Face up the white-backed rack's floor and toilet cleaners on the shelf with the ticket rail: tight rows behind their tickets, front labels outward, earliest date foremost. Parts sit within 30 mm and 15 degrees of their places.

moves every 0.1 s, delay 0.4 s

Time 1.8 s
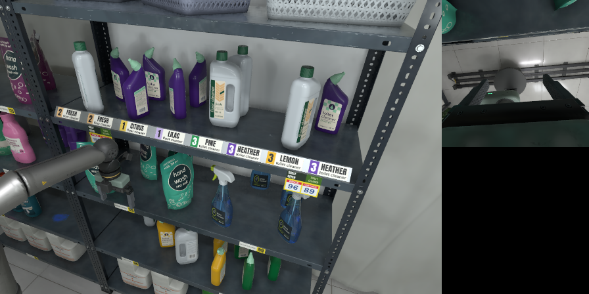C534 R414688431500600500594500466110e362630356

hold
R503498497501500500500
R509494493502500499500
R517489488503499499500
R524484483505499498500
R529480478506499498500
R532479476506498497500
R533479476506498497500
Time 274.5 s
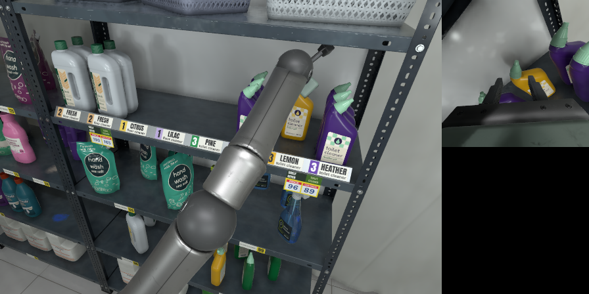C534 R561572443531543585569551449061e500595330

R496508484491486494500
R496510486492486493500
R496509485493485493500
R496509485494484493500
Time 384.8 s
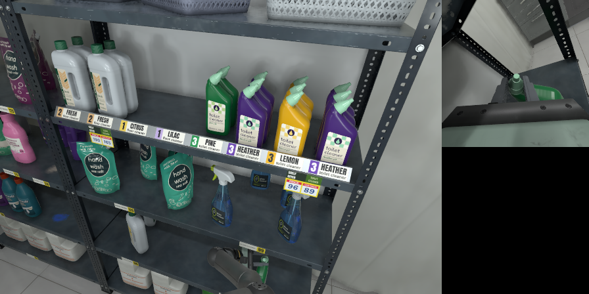C534 R561766431594529518499557418029e535699350

R492470466500486500500e510463451
R492471469500487500500e506461456
R493472474500489499500e502462463
R494467476500489499500e498458462
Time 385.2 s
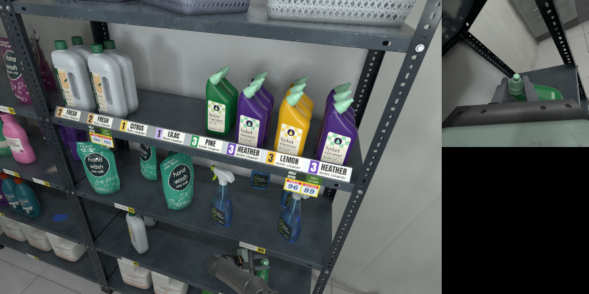C534 R560759422591529530509556418029e541690338

R494461477500488500500e493452460
R494459478499487500500e487448458
R495458480500486499500
R495458483500486499500
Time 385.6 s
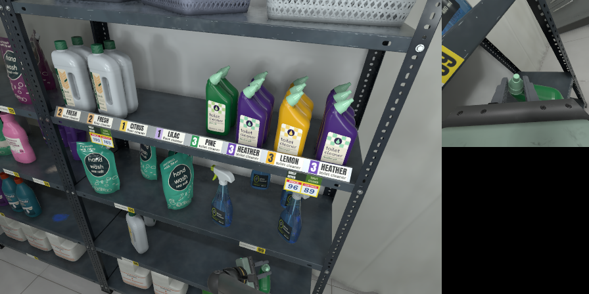C534 R557746408583529548525557421029e545673319

R495458487500485499500
R495457491500484499500
R495454493500483499500e462458463
R492451496500483499500e459465462
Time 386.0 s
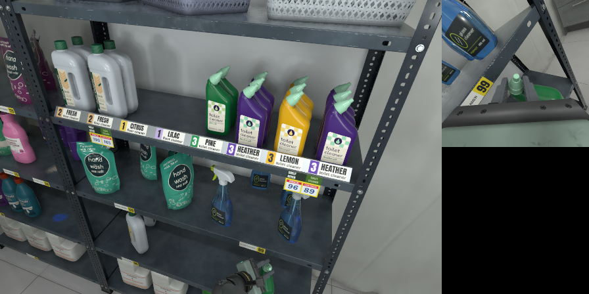C534 R554729398572530563540557428029e540651300

R489449498500484499500e459472465
R486448501500485499500e461480469
R484448503501487499500e467489470
R483448505501488499500e473500470
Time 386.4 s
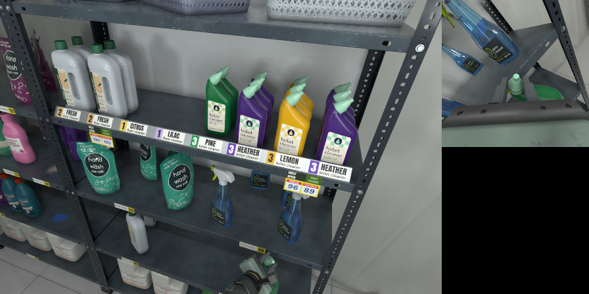C534 R552710393554530579556556440029e525628283

R482448507501487499500e480510471
R482448509502487499500
R484448509502488499500
R484448509501488499500
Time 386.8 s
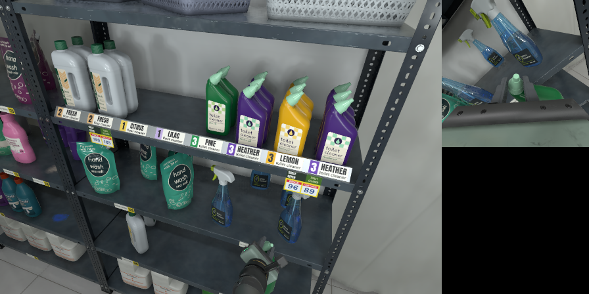C534 R545688393535530589569556454029e509618269

R484448508501489499500
R483448508502490500500
R483448507502491500500
R484449506501493500500
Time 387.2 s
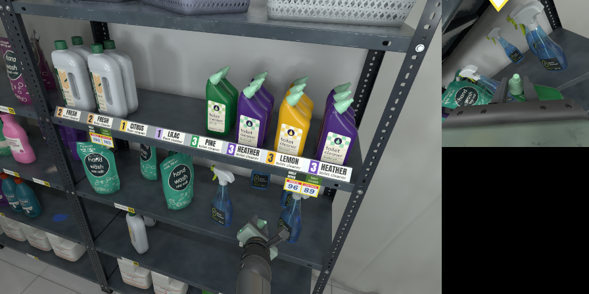C534 R537666396518530594576556468029e503624257

R483449506501494500500
R483449506501495499500
R484450505501495499500
R483450506501496500500
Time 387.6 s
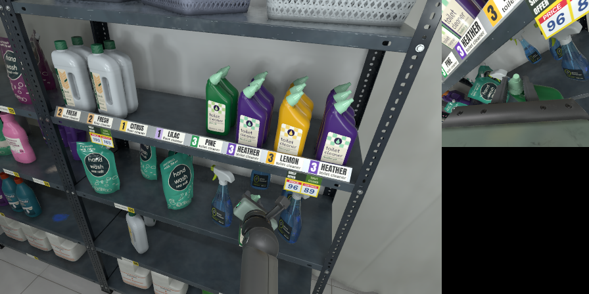C534 R529644399503530595580556480029e506629255

R484450506501496500500
R483450506501496499500
R484451507501496500500
R483450507501495500500
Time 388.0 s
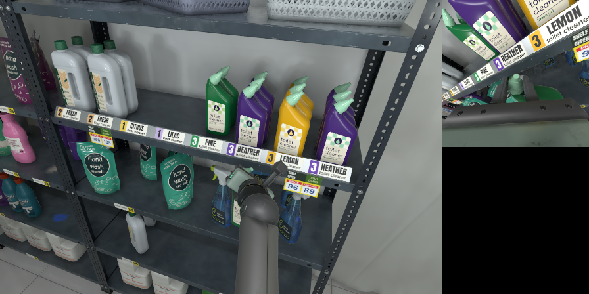C534 R521621401495530595582556487029e506625259

R483450508501495500500
R483451509500496500500
R483452511500497500500
R483456514500498500500
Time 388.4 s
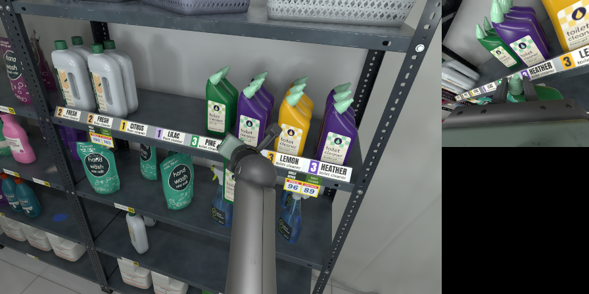C534 R514599404489530595582556492029e505617266

R484461518
R487470526
R490479533
R492487542502501499500
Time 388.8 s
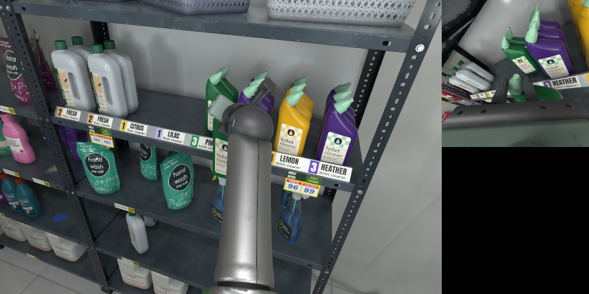C534 R506578408483530594583556497029e504608277

R493494548
R495502547502500499500
R498508541502500499500
R499516530502500499500
